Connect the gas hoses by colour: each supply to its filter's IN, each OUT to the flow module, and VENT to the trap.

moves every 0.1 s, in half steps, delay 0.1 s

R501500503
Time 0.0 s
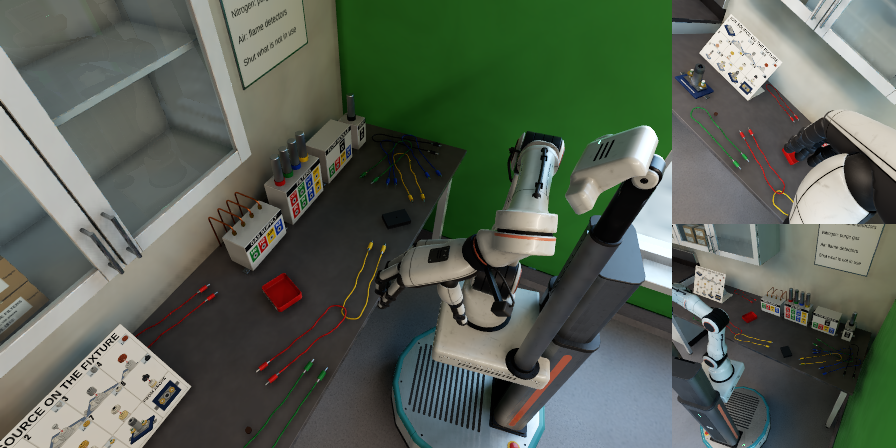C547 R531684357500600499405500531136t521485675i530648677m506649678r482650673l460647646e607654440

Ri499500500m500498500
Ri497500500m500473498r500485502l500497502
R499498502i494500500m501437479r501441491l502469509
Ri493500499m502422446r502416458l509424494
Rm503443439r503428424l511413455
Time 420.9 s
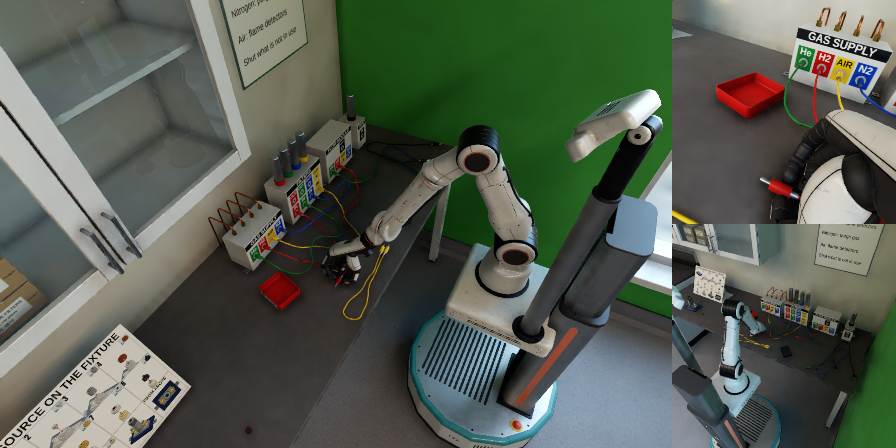C547 R480802456483592463409500541005t525547654i525586656m509561605r486557594l470555585e578660454

Rt500503500i501495500
Ri500495500
Rt500499500i499500500
Rt501511495i502489494m500500498r500500498l500500498
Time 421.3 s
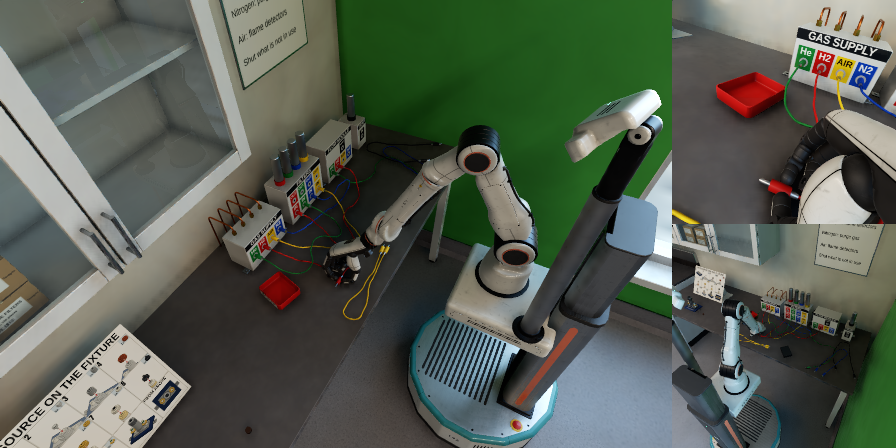C547 R480802456483592463409500541001t525549655i526582657m509561605r486557594l470555585e578660454

Rt503523487i505478485m500500496r500500496l501500496
Rt505532481i507470479m500500495r500500496
Rt504527485i506475483m500500495r500500496l501501496
Rt503524488i505477487m500500495r500500496l501501496
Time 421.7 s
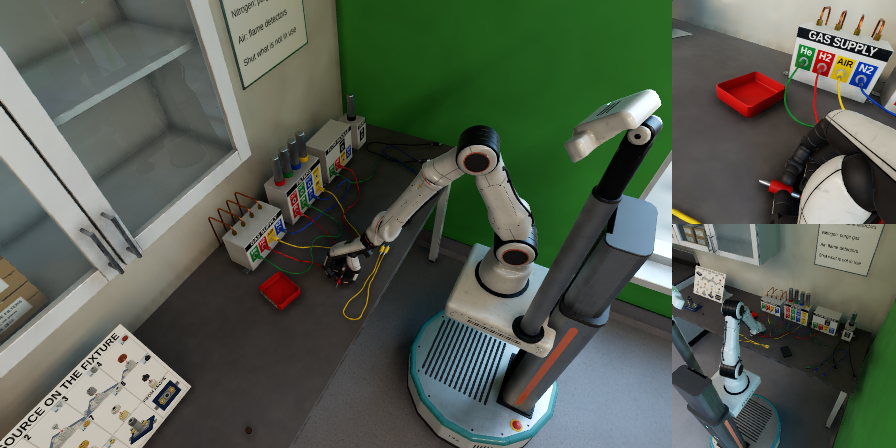C547 R480802456483592463409500541000t525552653i526579655m509562600r486557590l470555581e578660454

Rt503520490i504481489m500500496r500501496
Rt502516493i503484492m500500496r500501496l500501497
Rt502514494i503487493m500500496r500501496l500501497
hold
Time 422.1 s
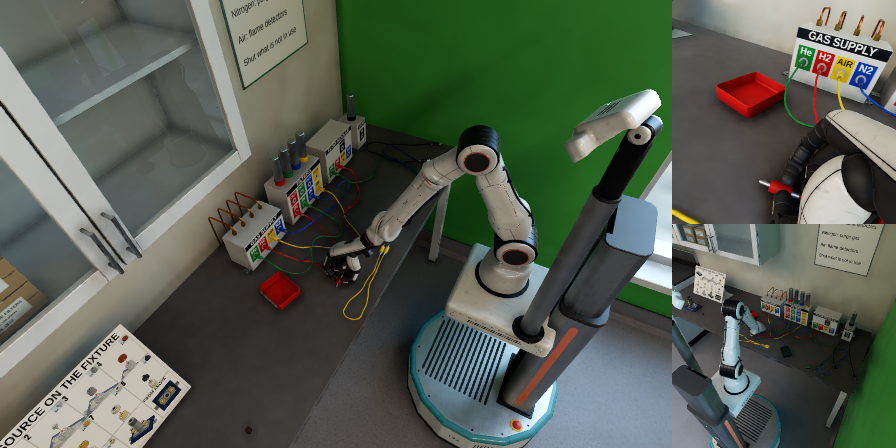C547 R480802456483592463409500541000t524551653i526579656m509562596r486557586l470557577e578660454

Rt503518491i504483490m500500496r500501496l500501497
Rt502514493i502486492m500501496l500501497
Rr499501497
R502496501m500502498r499502498l500501498
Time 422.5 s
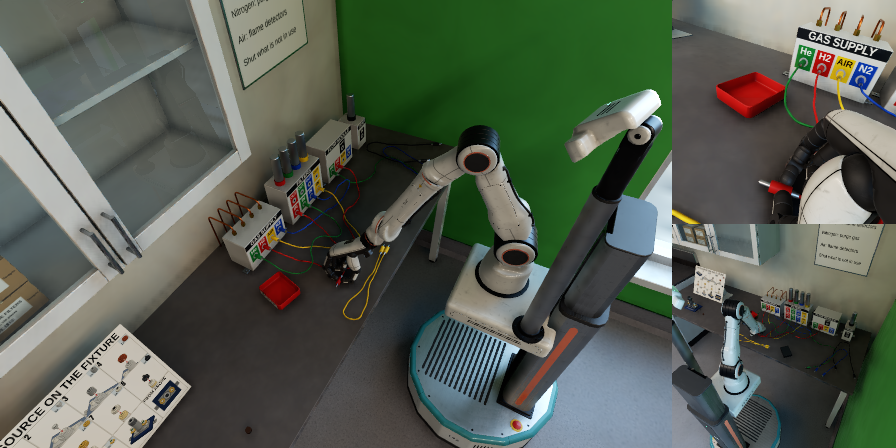C547 R480802456483592463409500541000t524551653i526579656m509562590r486558581l469558573e578660454

R502472501
R502444501
R500428504500504500500t502516492i501485491r500502500
R498428508500506500500t503520490i502481489
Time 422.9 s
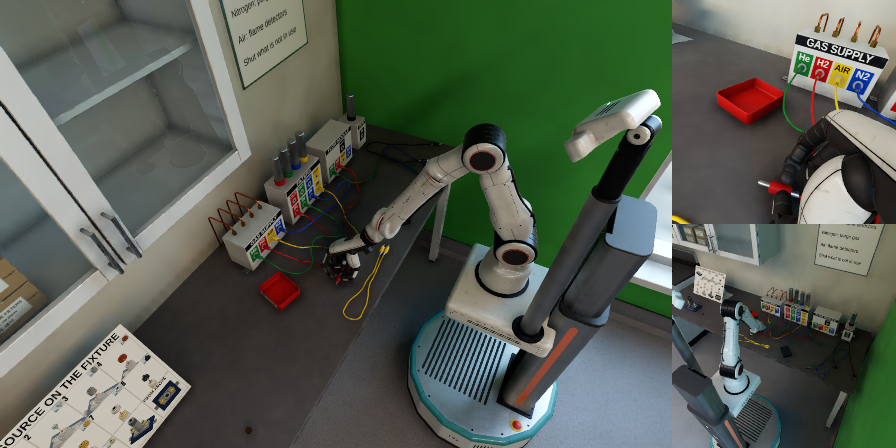C547 R480794456483591463409500542000t524551654i528580656m509564589r486560579l469559572e586656452

R497430510500506500500t504523488i504479487
R497444514500508500500t504526486i505476485
R496462516499510497500t505529483i506473482
R495470518499512497500t506532481i507471479
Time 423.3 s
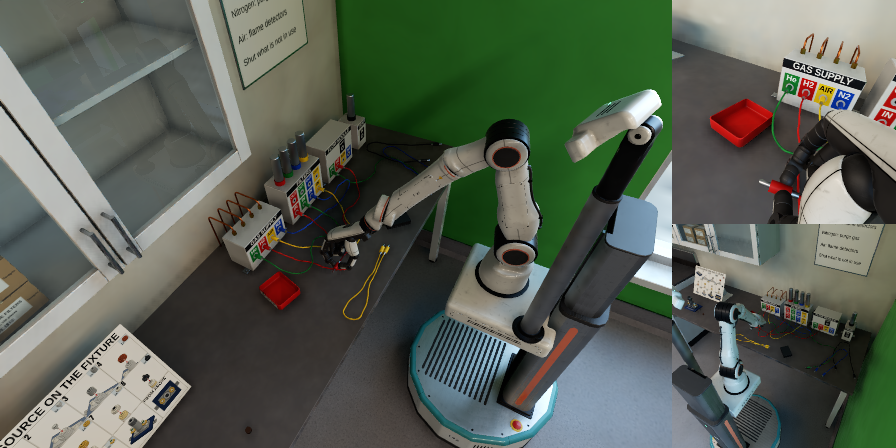C547 R479781459481592465412500548000t524552654i526579656m509564589r486561580l469559572e595653449

R495468518500512500500
R496466516500512500500t506533480i507469479
R496470516500510500500
R496478516503510499500
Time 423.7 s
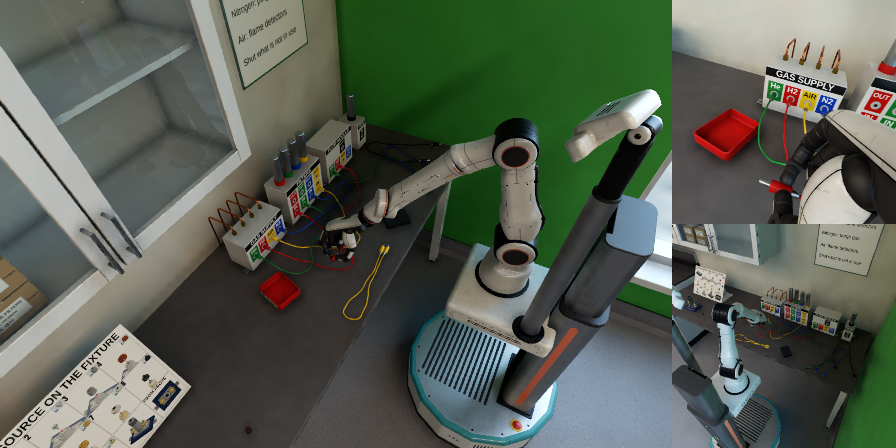C547 R477774463478592466417501555000t524552654i526580656m509564589r486561580l469559572e599652448

R497484517501512498500
R497484514500512500500t505529482i506471480r500500499
R498484515500510500500t506532480i507469478
R498486515501510498500t506531481i507470479
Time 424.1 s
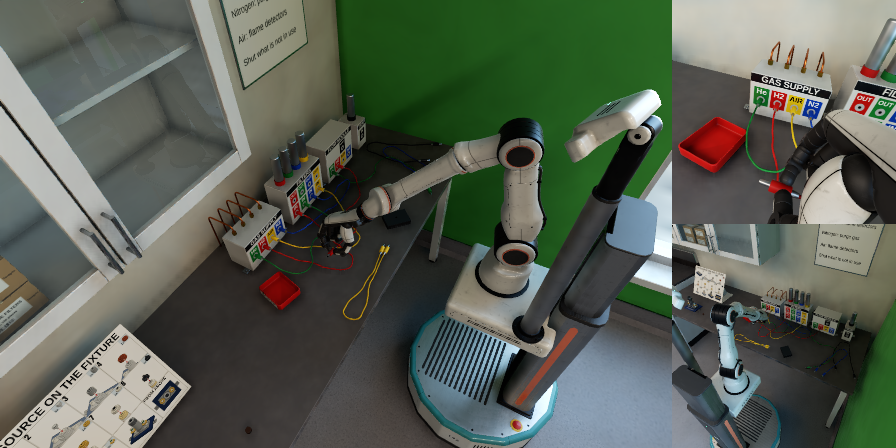C547 R476770466476592468421501562000t524552654i526580656m509564589r486561579l469559572e600651448

R497486517501512498500t505527484i506474483m500501498r499501498l500501499
R497484517502512501500t504523487i505477486m500501497r499501497l500501498
R497484517502510501500t503520489i504480488m500501498r499501498l500501499
R497484517501510498500t504520490i504480489
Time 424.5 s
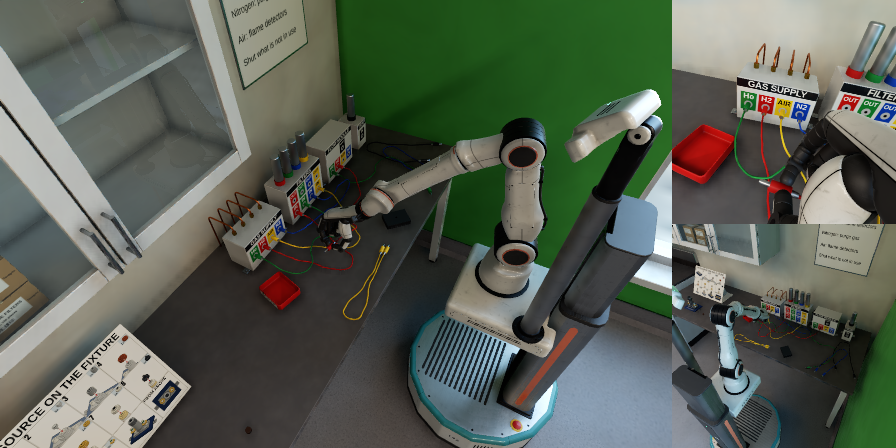C547 R475767469474592471426501567000t524552654i526580656m509565587r485562578l468560570e601651447

R496486519501512498500t503516492i503484491m500500501
R495482525501518498500t503515493i502484492r500500501l501500501
R496480532501524498500m500499502
R493478537503526499500t503519490i504481489r500500501l501499502
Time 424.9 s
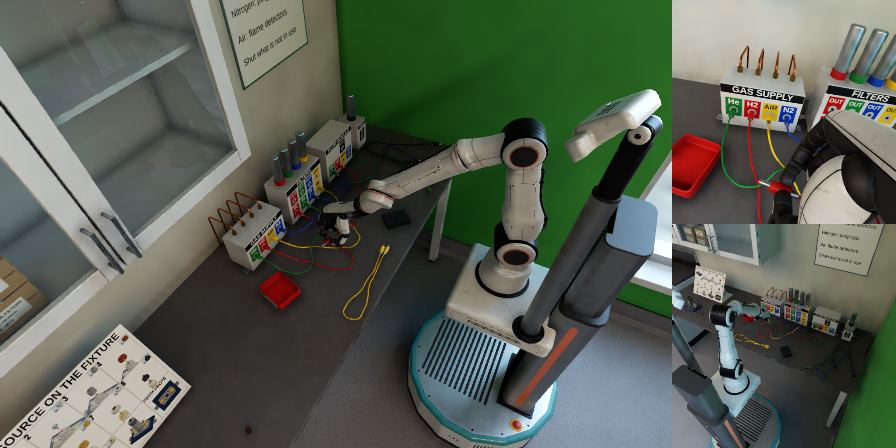C547 R473764474472592474435501576000t524552654i526580657m509565587r485562578l468560570e601651447

R493478537503526499500t504522488i505478486
R490476545501536498500t505526486i506475484m500500501
R488472562502548497500t505529483i506473481
R485474574505556496500t506532481i507470479
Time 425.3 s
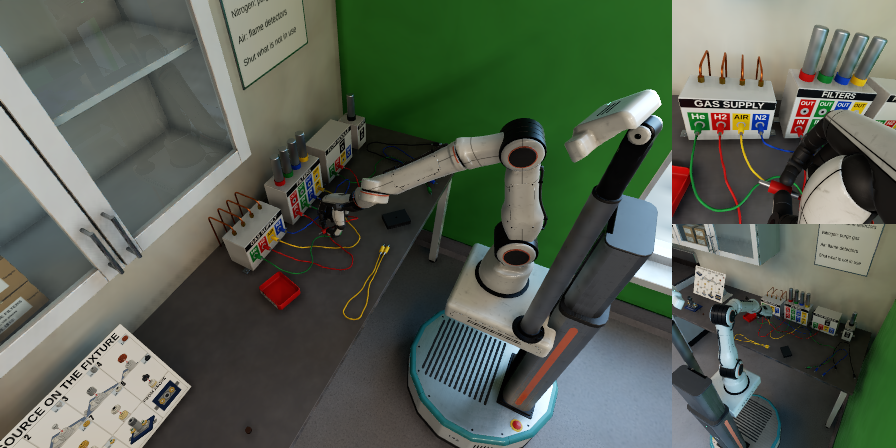C547 R471759484467593482456501590000t525552654i526579657m509564589r485562579l468560572e598652447

R484484576505560496500t506533479i507469477
R486496573502560497500
R489508568501558498500
R489520568501560498500
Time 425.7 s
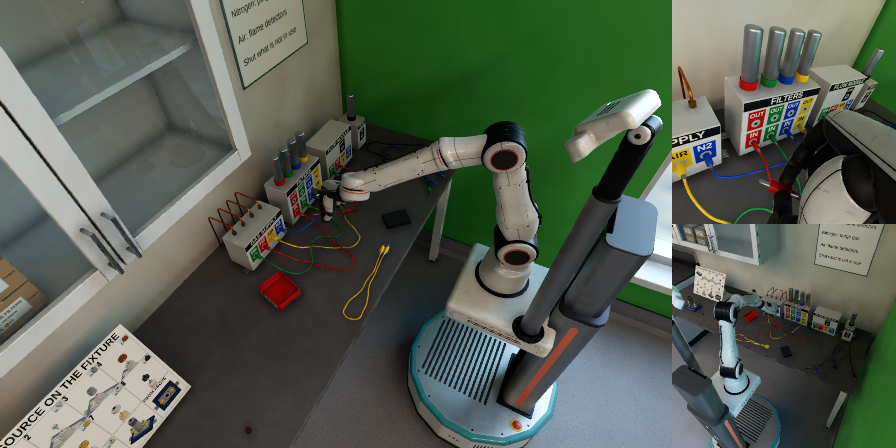C547 R467756501465594498498501600000t525552654i526579657m509564589r485562579l468560572e585656450

R490534566501560498500
R481548565503554499500
R468558569503550499500
R448560567501536498500
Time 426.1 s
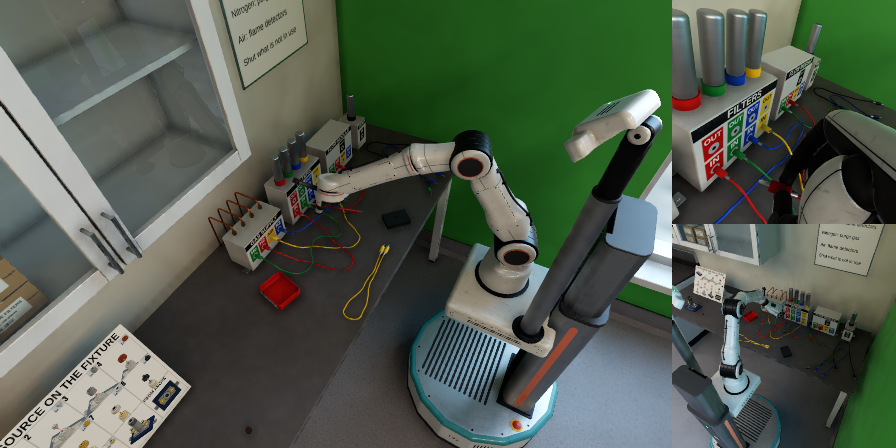C547 R463764517468594513540501592000t525552654i526579657m509564589r485562579l468560572e565668456

R432556558501516498500
R433542545502504501500
R445524533
R468508521
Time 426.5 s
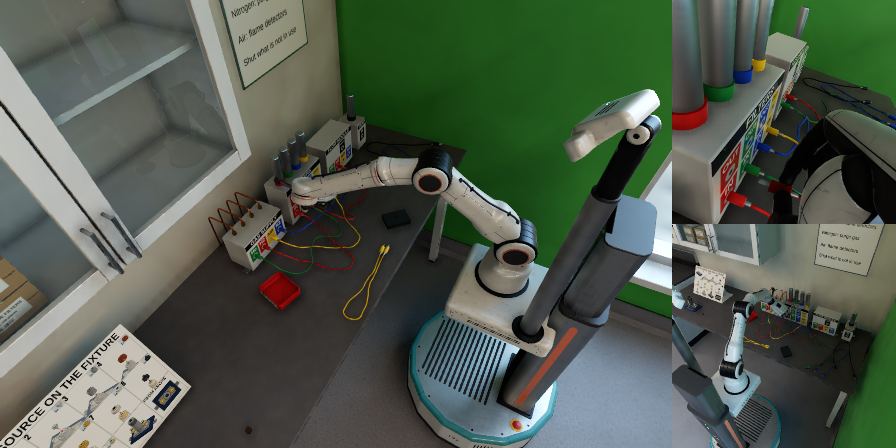C547 R449776529471594517551500586000t525552654i526579657m509564589r485562579l468560572e549685462

R488500509
hold
Rt505529482i506472480m500500499l501500500
R503498499t504525485i505476484m500501497r500501497l500501498
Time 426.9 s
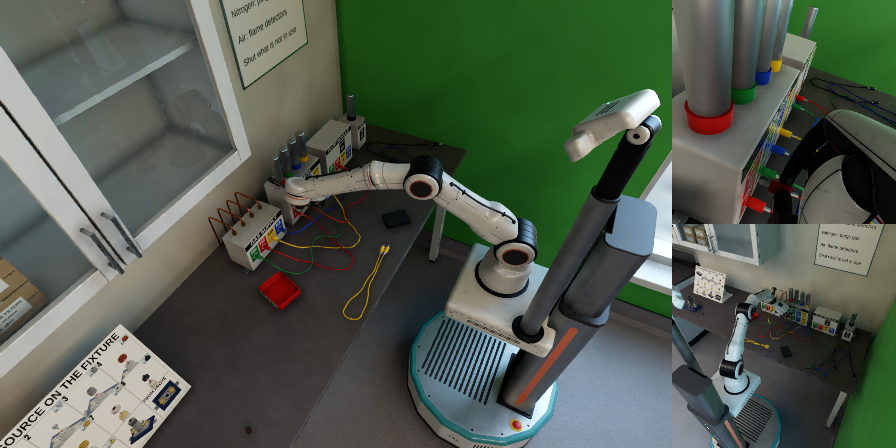C547 R446776531470594517551500586000t525552654i526579657m509564589r485562579l468560572e548687462

Rt504521488i504479487m500501496
R500496500t503517491i503483490
R497492501t503515492i503485491m500500501r499500500l501500500
R496492502
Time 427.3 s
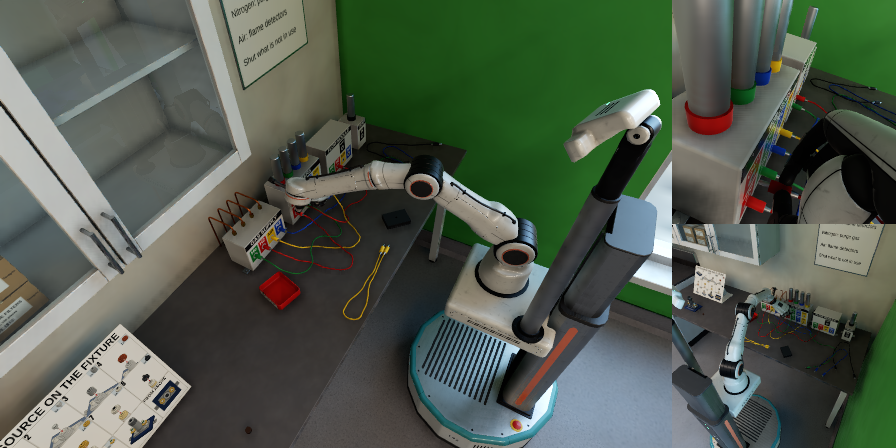C547 R445776531470594517551500586000t525552655i530579657m509565585r486562577l468561570e548687462

Ri498484491m500499503r500500502l501499502
R502496501
hold
hold
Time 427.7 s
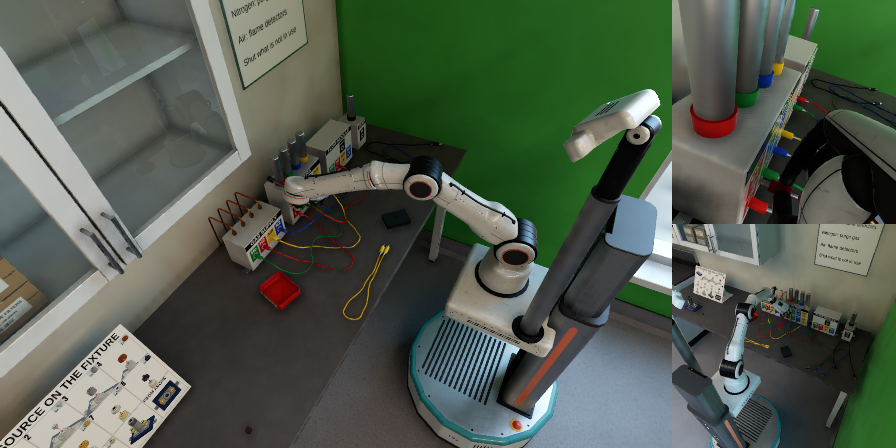C547 R445775531470594517551500586000t525552654i526579657m509564588r486562579l468560571e547688462

hold
R502498501
R499498502
R498498503
R496498502
R495498504
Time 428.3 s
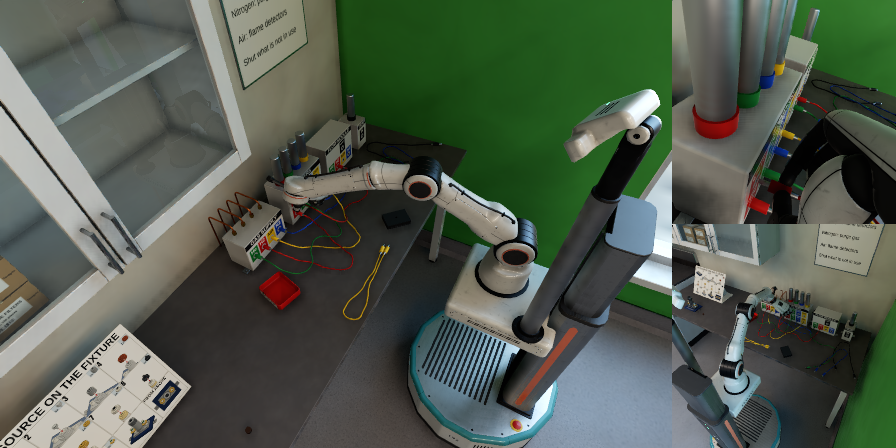C547 R444775531470594517551500586000t525552654i526579657m509564588r486562579l468560572e547689463

R495498504
R494498506
R494496506t503517492m500500501r500499500
R492498507t504520490i504481488
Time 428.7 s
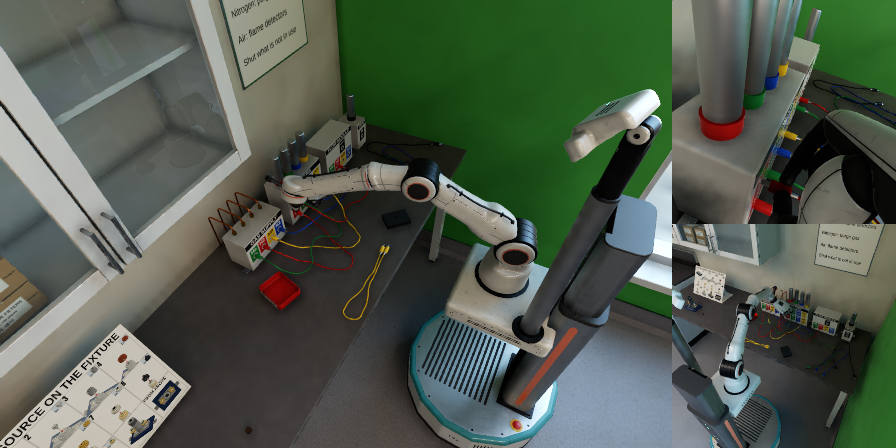C547 R443775532470594517551500586000t525552654i526579657m509564588r486562579l468560572e546690463

R492498507t505523488i505478486
R492498507t505527485i505475483
R495498504t505530483i506472481
Rt506533480i507470478
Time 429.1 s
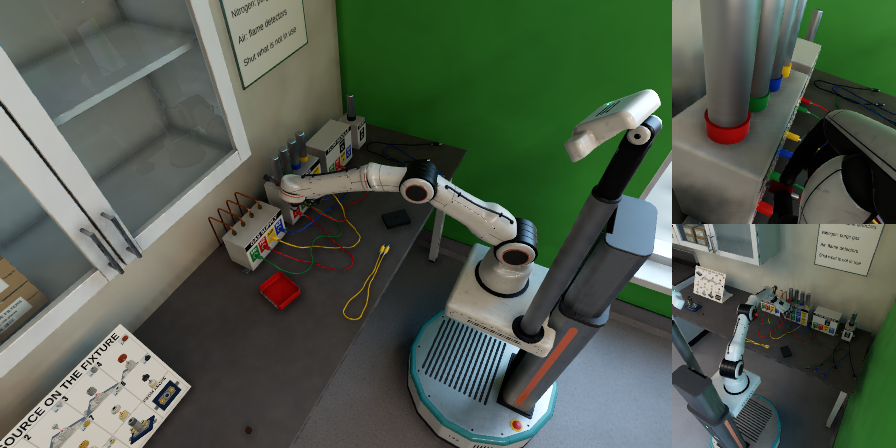C547 R442775533470594517551501586000t524552654i526579656m509564589r486561579l468560572e545692464

Ri507469477
Rt507533480
R496500502t505522488i505478487
R499504502t501505498i501494498
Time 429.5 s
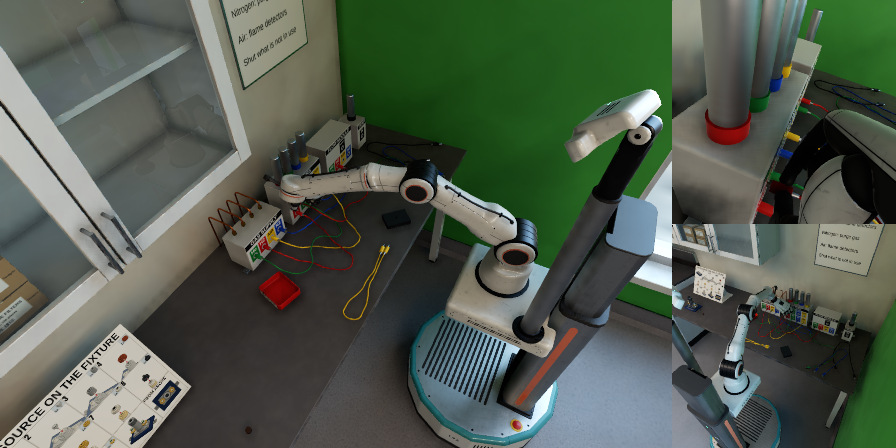C547 R441775533470594517551501586000t524552654i526579656m509564589r486561579l468560572e545692464

R502508501498500499500t500499500i500501500
Rt500498500
R504506498t500498500i500502500
R512506495t501498500i500502500
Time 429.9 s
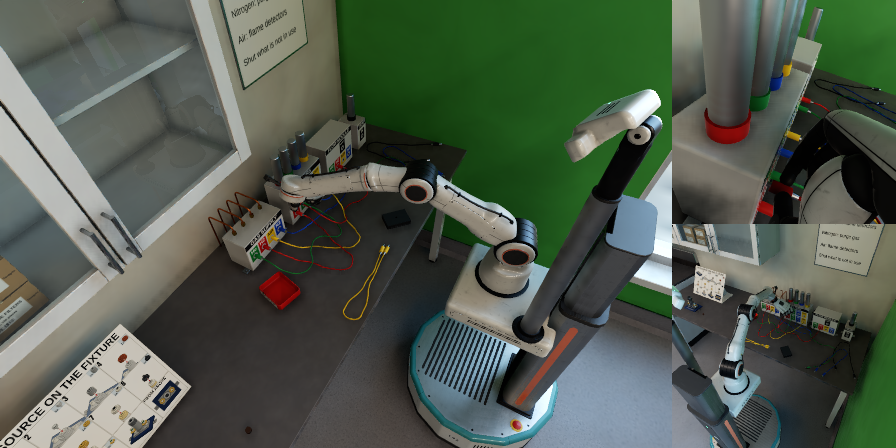C547 R441776533470594517551501586002t523550654i526581657m509564589r486561579l468560572e545692464

R519504490t500496500i499506500m500499504r500499502l500499502
R524502486t500496500i499506499m500498509r500495505l501497507
R523502488t500496500i499504500m500497511r500497509l501498505
R513500494t501500500i500501500m500499510r500499505l502498508
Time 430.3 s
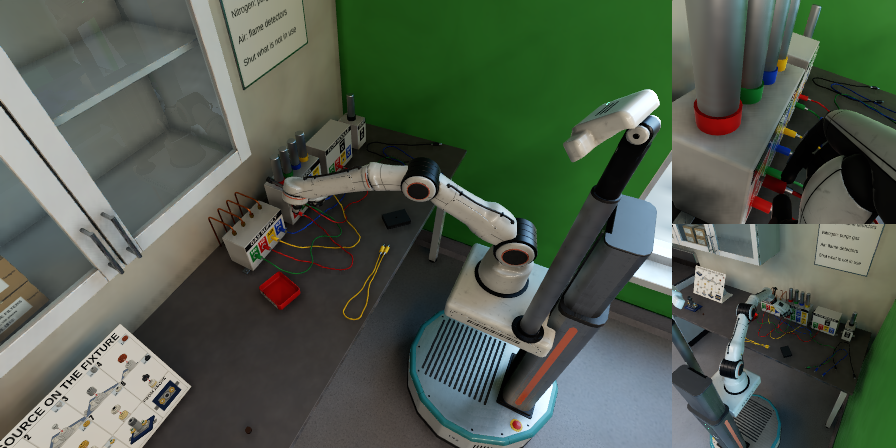C547 R445777531470594517551501586008t524545654i525587656m509562595r486558583l468557576e547688462

Rm500500507r500500503l501499506
Ri500499500m500500503r500500503l501499506
Rm500501503l500500503
Rr500500503l501500502
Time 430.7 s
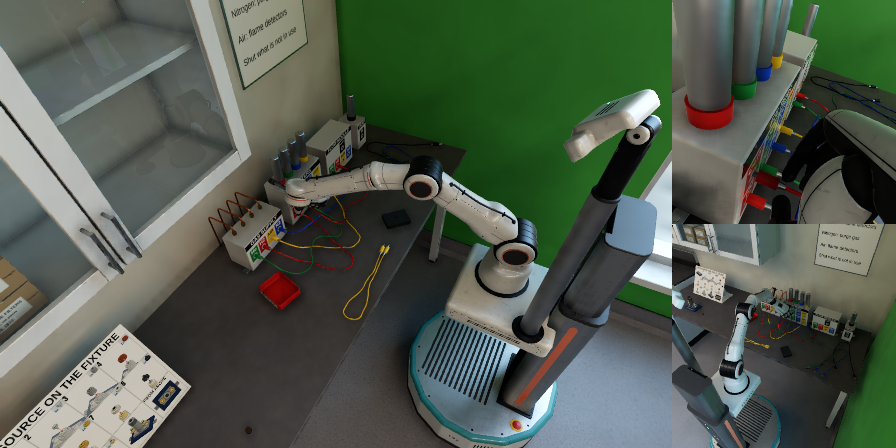C547 R446778530470594517551501586007t525546654i525588657m509561603r486557589l469556583e547687462

Rr500500503
R503498502r500500503
Rr500500503
hold
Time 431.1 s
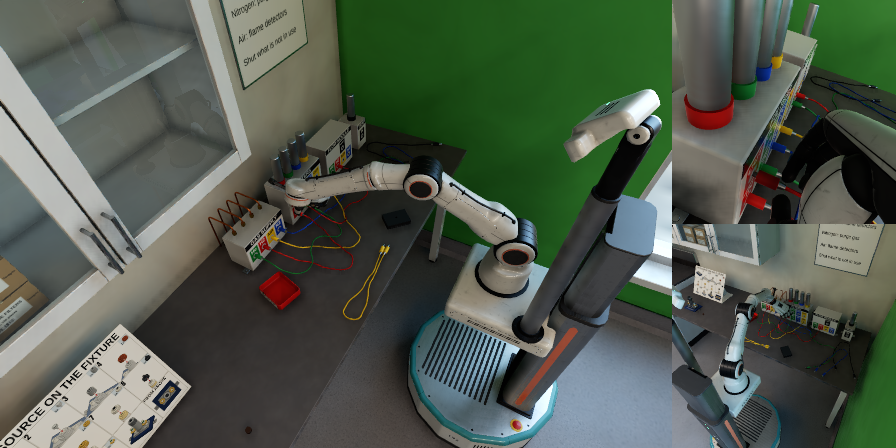C547 R446778530470594517551501586007t525546654i525587657m509562605r486557592l470556584e547687462

hold
R502494501t500503500i501496500
R502492501t500504500i501495500
R496492502t500504500i501495500
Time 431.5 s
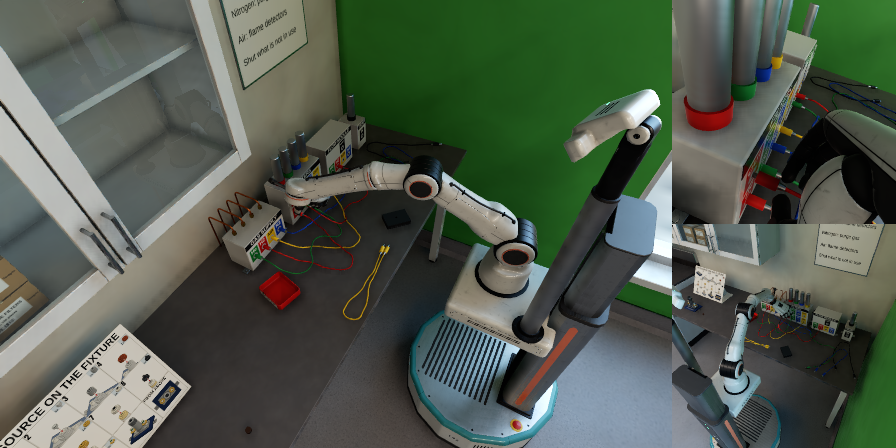C547 R446777530470594517551501586004t525548654i526584657m509562605r486557594l470556584e548687462

R491496504t500503500i500495500
R488498505t500503500i500495500
R488498505i500499500
R485498505t501504498i501494496m499500499r500500499
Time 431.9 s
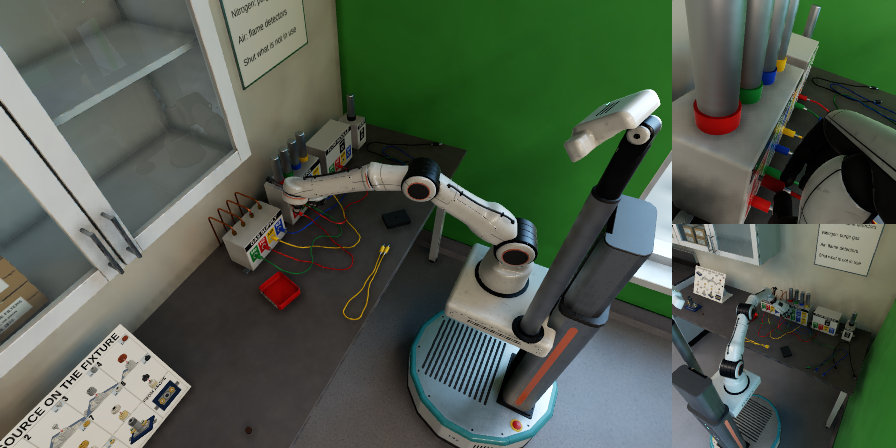C547 R444777531471594516551501586000t524551654i525582658m509562605r486557594l470556584e546689463

R485498505t503517491i504481488m500500496r500500496l500500497
Rt505529483i507470479m500499495l501500496
Rt506531481i507468478m500500495r500500496
Rt506531482m500500495r500500496l501501496
